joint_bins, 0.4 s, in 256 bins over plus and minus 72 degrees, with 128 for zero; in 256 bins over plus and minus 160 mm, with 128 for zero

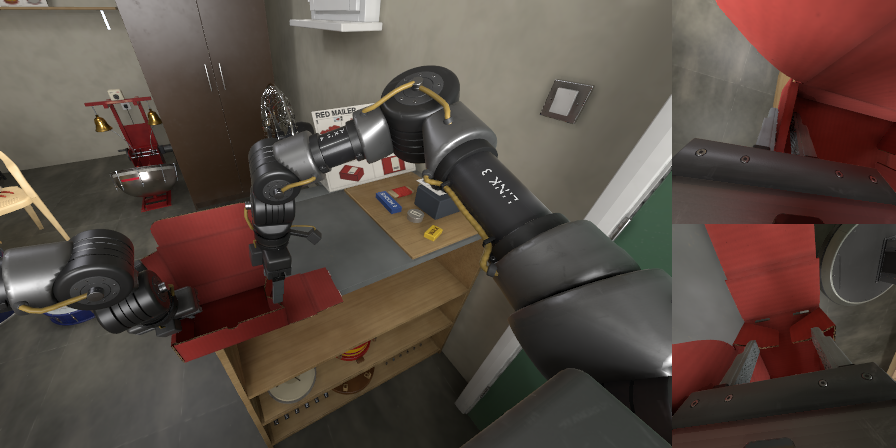R joints 108 13 -118 94 -57 18 84, 546 -88 935, 0 14 -99, -100 3 0, 74. L joints 95 18 -108 105 -66 -27 -6, 583 108 892, 47 -7 -88, -3 -100 6, 18. Torso joints 708. Base. Camera 125 -38 1417, 71 -35 -62, -44 -90 0

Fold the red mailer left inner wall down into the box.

128 128 128 128 128 128 128 171 129 125 127 127 125 129 129 19 128 128 128 128
